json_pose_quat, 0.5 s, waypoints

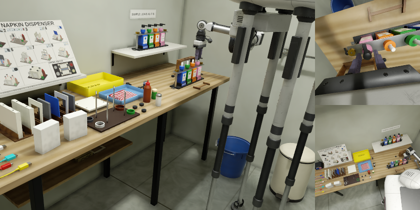R 688 -156 168, 1 0 -100, -29 96 0, 36. Base. Camera -704 1291 581, 72 -58 -38, -60 -80 8
{"arm": {"position": [0.688, -0.156, 0.168], "rotation": [0.002, -0.148, 0.989, -0.002], "gripper": 0.036}, "base": [0.000, 0.000, 0.000]}

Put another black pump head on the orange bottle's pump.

{"arm": {"position": [0.729, -0.213, 0.189], "rotation": [0.002, -0.187, 0.982, 0.000]}}
